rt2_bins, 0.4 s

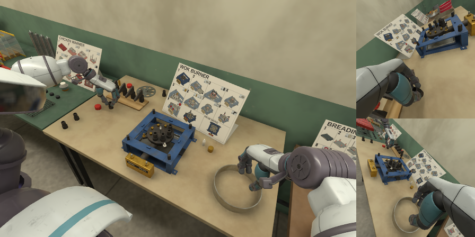R 505 -429 240, 0 0 -100, 81 58 0, 36, tips 21 30 153, 33 87 155, 9 86 154. L 708 354 75, 1 1 -100, -56 83 0, 9, tips 22 -42 153, 34 -71 155, 9 -72 155. Base. Camera 102 -351 768, 67 30 -68, 46 -88 6

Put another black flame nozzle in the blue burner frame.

0 128 128 128 128 128 128 177 128 128 128 128 128 128 128 128 128 114 72 169 128 127 177 255 127 126 128 128 129 127 128 130 128 128 128 128
